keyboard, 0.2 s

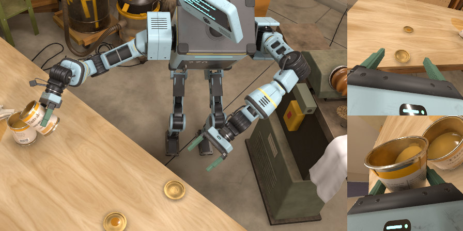R -451 1191 914, -32 52 -79, -53 59 61, 90. L 186 1191 772, -72 44 -54, -60 2 80, 104. Camera 1402, 5 77 63, 100 -7 0

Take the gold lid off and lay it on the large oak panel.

R> r1 l2 x9
